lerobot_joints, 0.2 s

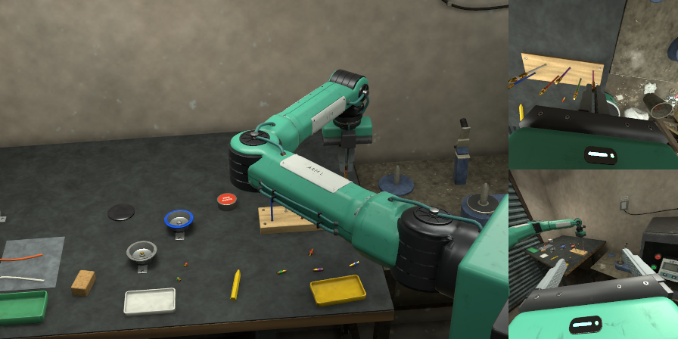R joints 29 22 -1 134 -92 73 -16, 467 -105 393, 29 96 -7, 96 -28 4, 110. L joints 78 79 -82 83 -92 87 38, 536 636 145, 0 0 -100, 57 -82 0, 6. Torso joints 653. Camera -932 -113 1280, 68 47 -57, 54 -84 -4
{"right_j1.pos": 29.0, "right_j2.pos": 22.3, "right_j3.pos": -1.1, "right_j4.pos": 133.9, "right_j5.pos": -92.1, "right_j6.pos": 73.1, "right_j7.pos": -16.2, "right_grip.pos": 100, "left_j1.pos": 78.4, "left_j2.pos": 79.0, "left_j3.pos": -81.8, "left_j4.pos": 82.7, "left_j5.pos": -91.6, "left_j6.pos": 86.6, "left_j7.pos": 37.9, "left_grip.pos": 6, "t1.pos": 653.4}

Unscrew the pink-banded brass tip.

{"right_j1.pos": 29.1, "right_j2.pos": 22.2, "right_j3.pos": -1.2, "right_j4.pos": 133.8, "right_j5.pos": -92.1, "right_j6.pos": 73.1, "right_j7.pos": -16.2, "right_grip.pos": 100, "left_j1.pos": 77.2, "left_j2.pos": 78.9, "left_j3.pos": -80.6, "left_j4.pos": 82.5, "left_j5.pos": -91.8, "left_j6.pos": 86.4, "left_j7.pos": 68.9, "left_grip.pos": 0, "t1.pos": 653.2}
